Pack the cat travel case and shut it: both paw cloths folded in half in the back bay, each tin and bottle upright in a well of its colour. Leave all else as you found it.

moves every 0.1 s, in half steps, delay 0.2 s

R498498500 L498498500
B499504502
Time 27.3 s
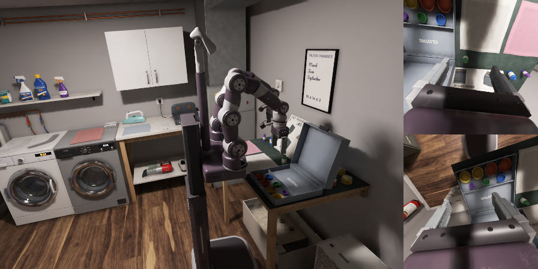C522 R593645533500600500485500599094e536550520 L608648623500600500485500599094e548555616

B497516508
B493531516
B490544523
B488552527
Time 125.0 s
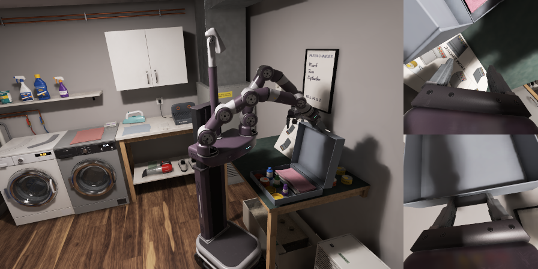C522 R661632570561578514477500597070e557576560 L652657628498600497413500550078e597556624

R403510477494500523500 L543546414489500503500
R408516479495500521500 L539548413491500502500
R410522479495500521500 L535550412491502502500
R410528479495500521500 L533552411491502502500
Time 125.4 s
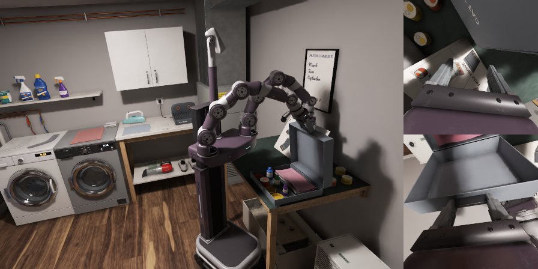C522 R642632566551585512476500597070e545565559 L664666612492599486413500549078e614565621

R412534480495500521500 L531554413493500502500
R418536481495500519500 L529554412494500500500
R436530486496500516500 L527554412494500500500
R457522491497500512500 L524556413496502501500
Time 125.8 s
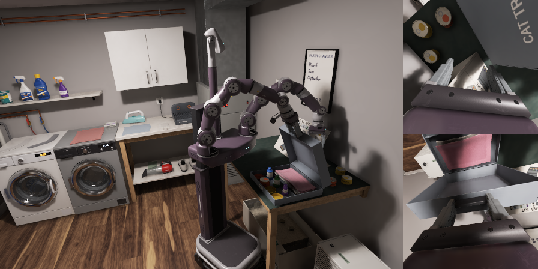C522 R624636561540591510476500597070e535560558 L672677594489598481413500550078e625576612

R478512496 L522558413496502501500
L518558414
L513560417496500499500
L510558420498502500500
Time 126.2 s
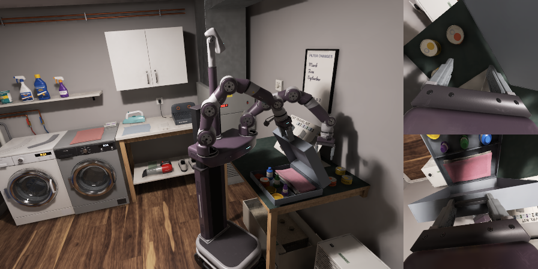C522 R614640559534594508476500597070e531558557 L678690575487597479414499551078e633590602

L507548434498502500500
L502536451
L501520471
L499508487
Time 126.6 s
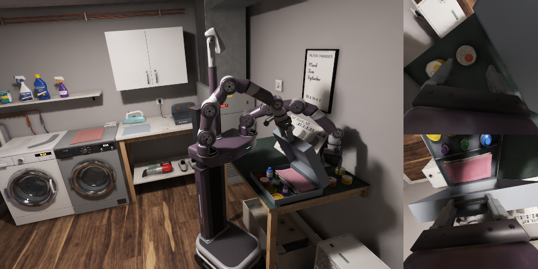C522 R614641559533594508476500597070e531558557 L681702559486597478414499552078e637604593

hold
hold
hold
L497520495
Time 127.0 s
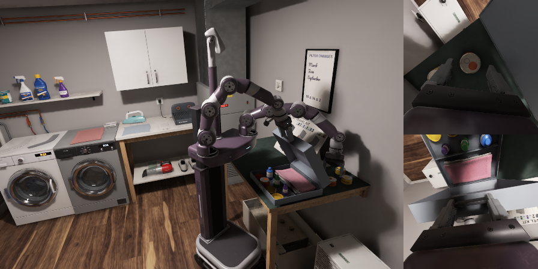C522 R614641559533594508476500597070e531558557 L681705555486597478414500552078e637608591

L496540491
L494546492
L495536495
L497520497
